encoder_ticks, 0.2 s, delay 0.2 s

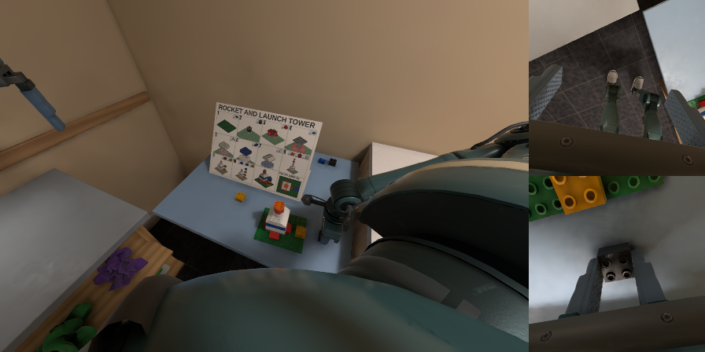R joints 48 88 -93 134 -125 60 14, 227 -339 821, -1 0 -100, 65 -76 -1, 31. L joints 113 28 -94 61 -76 106 -145, 559 208 1195, 0 1 -100, 0 -100 -1, 110. Torso joints 435. Base. Head -30 46. Camera 99 -40 1364, 60 -35 -72, -50 -87 0
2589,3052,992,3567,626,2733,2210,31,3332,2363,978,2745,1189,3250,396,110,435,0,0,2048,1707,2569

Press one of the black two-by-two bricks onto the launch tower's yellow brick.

2597,3063,1003,3583,641,2747,2204,20,3332,2364,978,2746,1189,3250,397,110,435,0,0,2048,1706,2569
